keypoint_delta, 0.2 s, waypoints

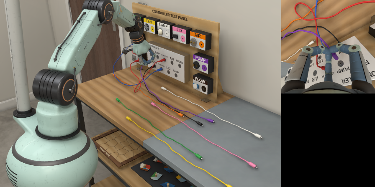R -11 702 1715, 23 96 18, 41 -26 87, 0, tips 0 1 132, 9 6 132, -9 6 131. Base. Camera 828, -3 45 89, 100 7 0

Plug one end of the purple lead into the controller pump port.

R505496504499500497499500497t500508493i490493492m510493492
